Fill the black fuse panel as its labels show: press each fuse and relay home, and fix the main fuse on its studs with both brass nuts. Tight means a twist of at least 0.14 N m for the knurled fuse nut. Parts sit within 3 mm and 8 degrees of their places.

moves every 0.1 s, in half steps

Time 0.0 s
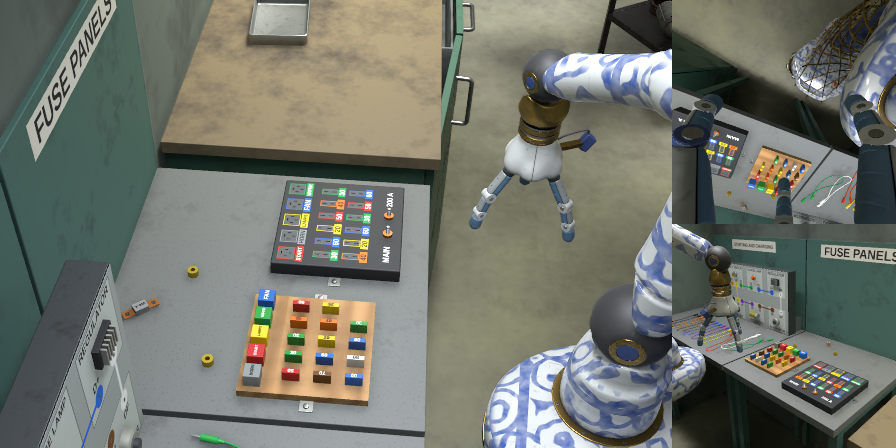C542 R579736533500600501481500402142t500418647i571541647m429541647e617645467

hold
R500500500500492500500t500506500i495497500m505497500
R500500500500480500500t500512500i490494500m510494500
R500500500500480500500t500511500i490494500m510494500
Rt500509499i491495499m509495499
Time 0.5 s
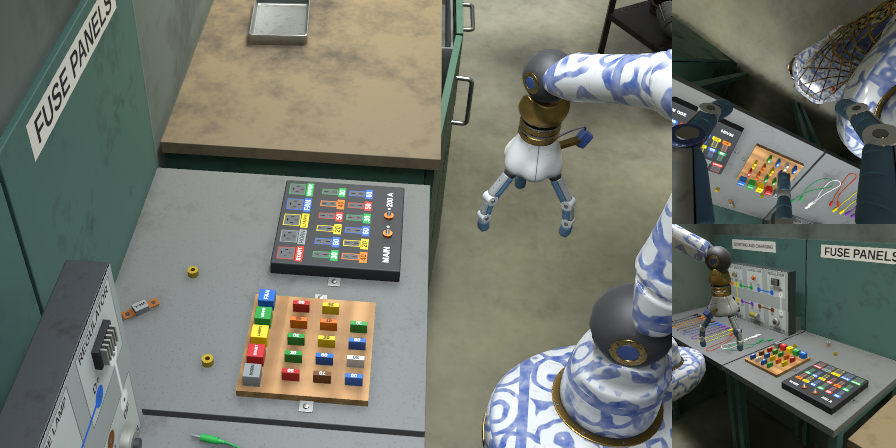C542 R579737533500600500492500400124t500430647i560535647m440535647e618645467

Rt500506500i491495500m509495500
Rt500505500i490495500m510495500
Rt500506500i490494500m510494500
Rt500507500i490494500m510494500 B500499500
Rt500508500i490494500m510494500 B503493500
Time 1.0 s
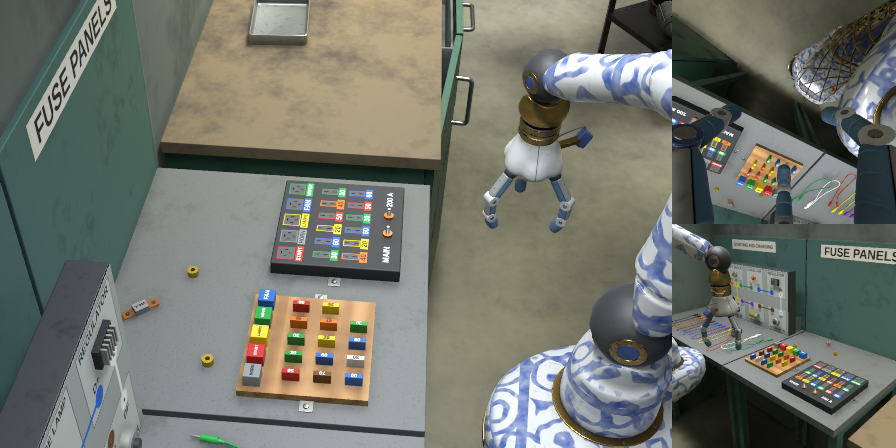C542 R579737533500600501492501400095t500440647i546527647m454527647e618645467

Rt500508500i490494500m510494500 B508484500
Rt500508500i490494500m510494500 B513472500
Rt500508500i490494500m510494500 B517462500
Rt500508500i489494500m511494500 B520453499
Rt500510500i489494500m511494500 B523447499
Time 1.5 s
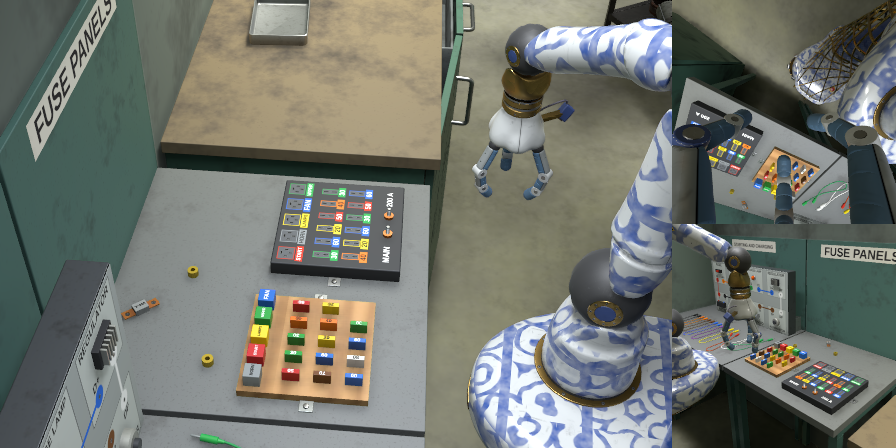C542 R574736553500600501492501400064t500452647i531518647m469518647e614645484

Rt500512500i489494500m511494500 B526442499
Rt500512500i489494500m511494500 B527441500
Rt500512500i495497500m505497500 B527440500
Rt500513500i495497500m505497500 B525442500
Rt500513500 B523447499
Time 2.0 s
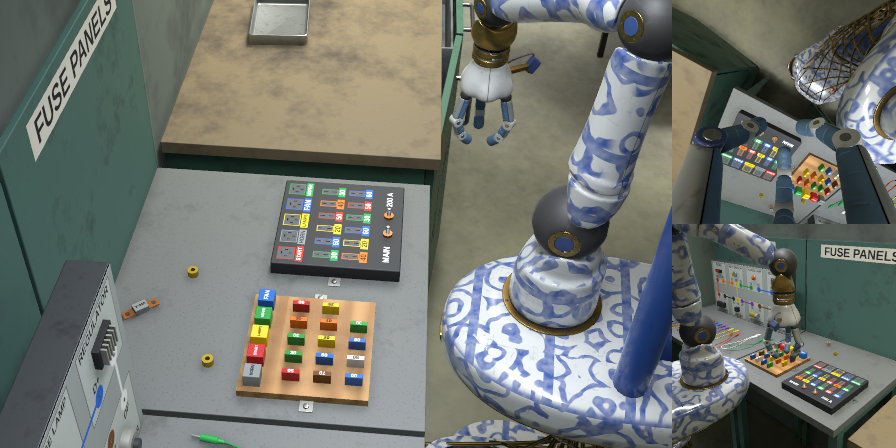C542 R566737587500600500492500400034t500472647i520512647m480512647e606645517

R500498497t500506498i490494496m510494496 B521453499
Rt500519491i474485484m526485484 B517462500
Rt500504499i496497498m504497498 B513471500
Rt500499502i508505504m491505504 B508482500
hold
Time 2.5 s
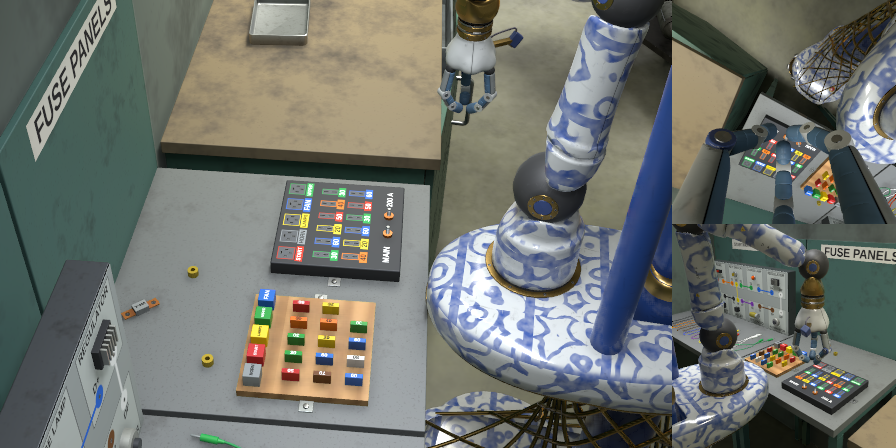C542 R562737604500600500492500400017t500481645i513507645m486507645e601645538

Rt500496502
Rm497502501
hold
Ri501500500
hold
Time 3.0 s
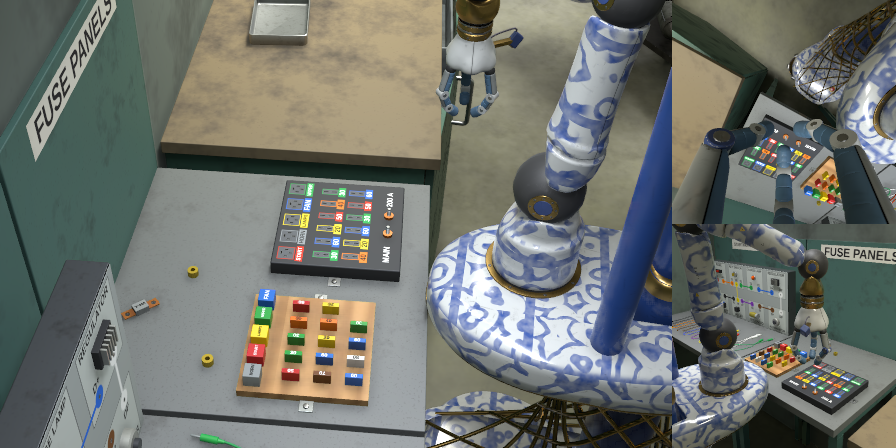C542 R562736603500600501492500400026t500479646i518511647m481511646e601645538

hold
R497500500
R490500497
R477502492
R455504485
R433506479
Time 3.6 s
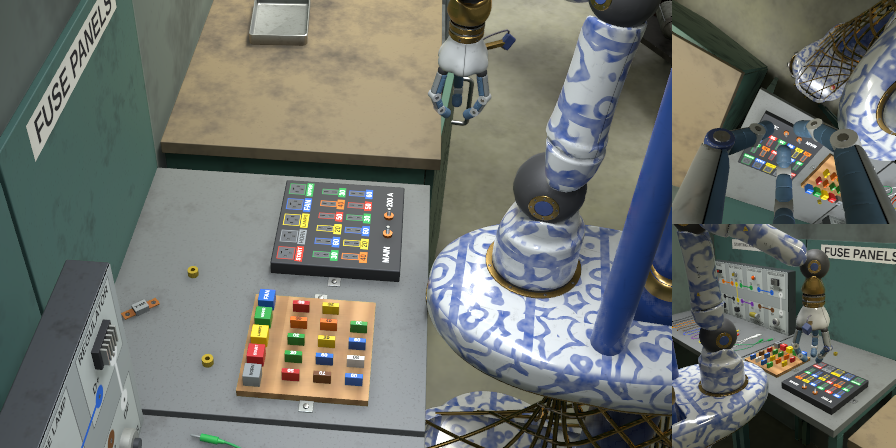C542 R557737602500600500492500400027t500479646i518511647m481511646e599644538

R414508473
R401512467
R397512463
R395512457
R399514451
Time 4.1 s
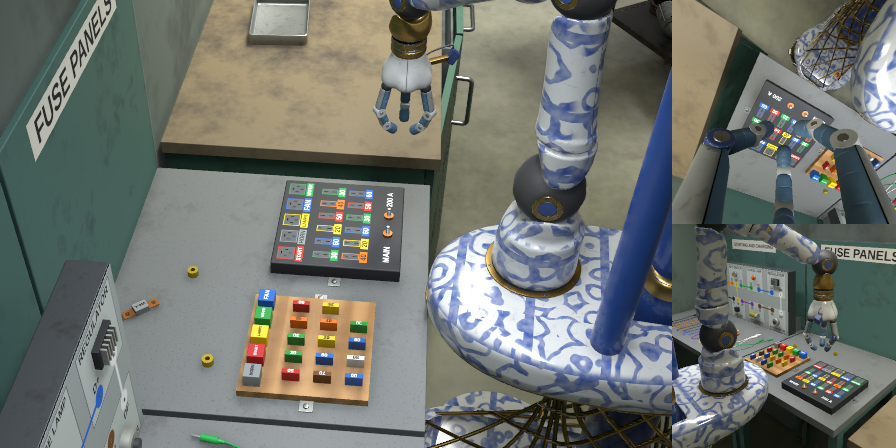C542 R532740593500600501492501400027t500479646i518511647m481511646e585644541

R401518448
R407520441
R414522434
R424524424
R437528415
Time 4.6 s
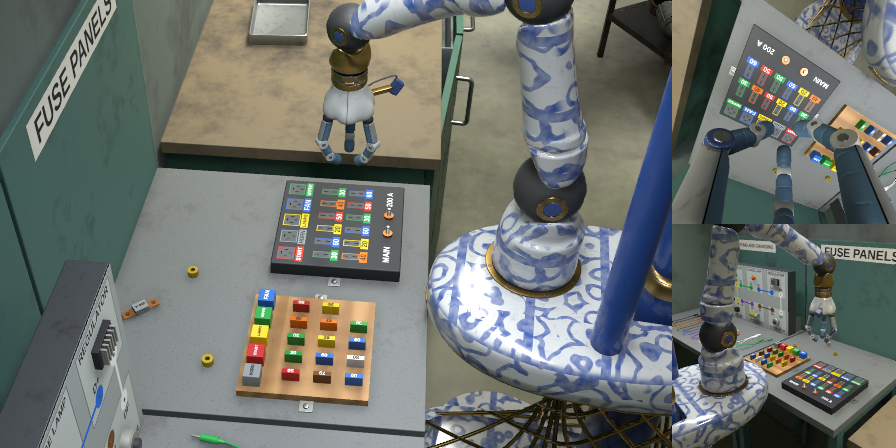C542 R508746576500600501492501400027t500479646i518511647m481511646e571646540

R456530406
R475532400
R499534395
R517536397
R533534401
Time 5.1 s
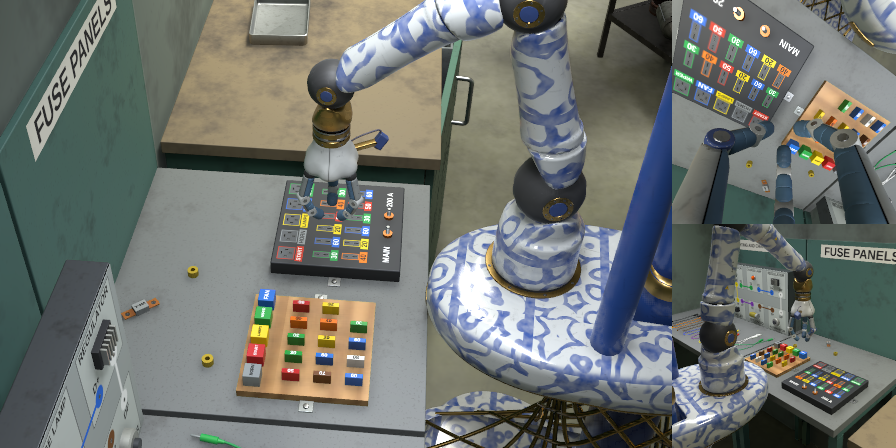C542 R503755549500600501492501400027t500479646i518511647m481511646e569646536

R536534403
R538540405499498498500
R537546407
R532558418
R529568430
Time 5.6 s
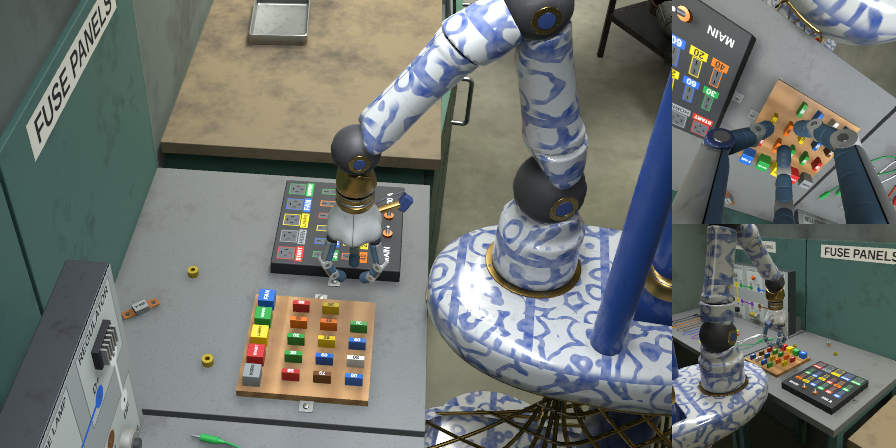C542 R512767524500600501493501400027t500479646i518511647m481511646e569646531

R516570454
R509566479
R504548492
R502530499
R500516500
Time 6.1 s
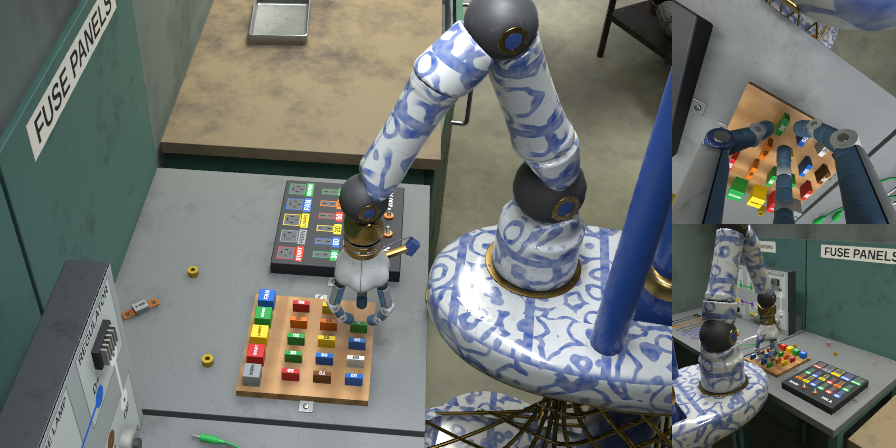C542 R515782517500600500493500400027t500479646i518511647m481511646e557650526

R498508501
R498504501
hold
hold
hold
R499506498498502501500
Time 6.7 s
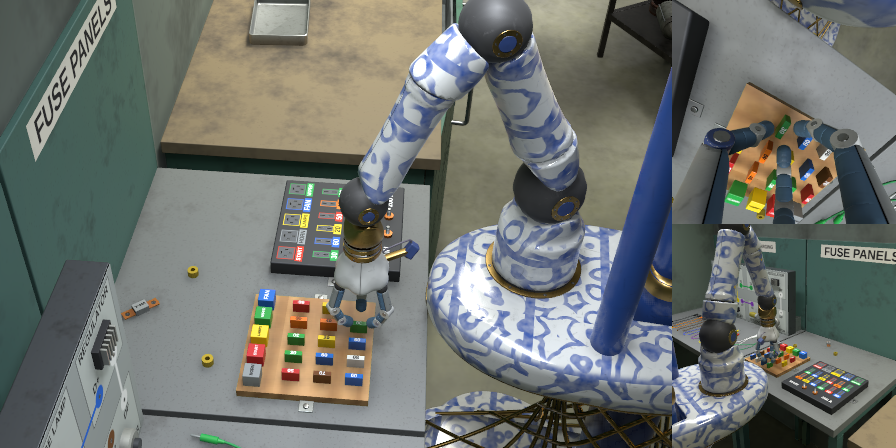C542 R515783517500600500493500400027t500479646i518511647m481511646e556651526

R497514495
R495520496498500501500
R499522498t500502500i498499500m502499500e480510490
R500518500t500505500i496498500m504498500e484508492
R500512500e489506495
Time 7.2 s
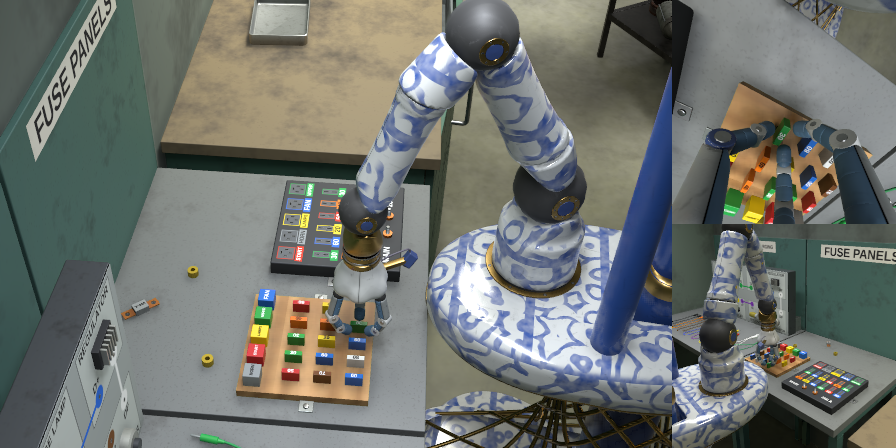C542 R514788517499600499492499400023t500480646i517510647m483510647e551653524

Rt500505500i496498500m504498500e494504499
Rt500505500i496497500m504498500
Rt500505500i496497500m504498500
Rt500499500i495497500m505497500
Rt500513492i483490489m517489489
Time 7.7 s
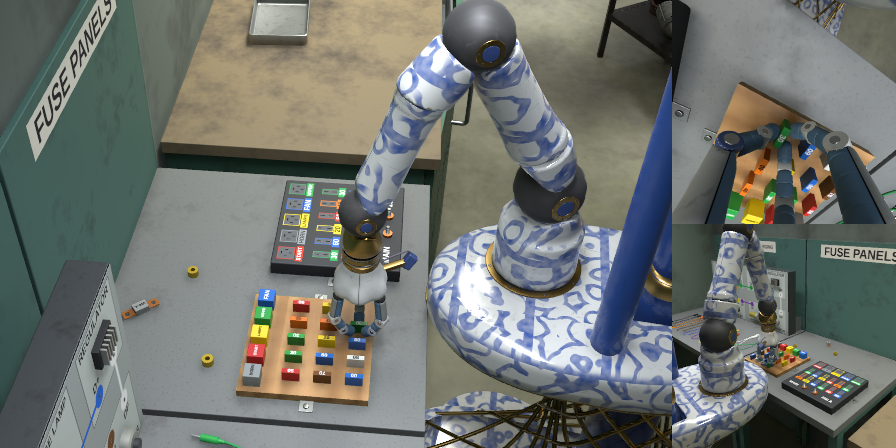C542 R514789517499600499492499400013t500485647i512507647m488508647e551653524

R500498500t500527482i469481473m531481473
R500490500t500537471i464477458m536477459
R500478500t500535474i467478462m533478462
R500460503i467478462
R497450510
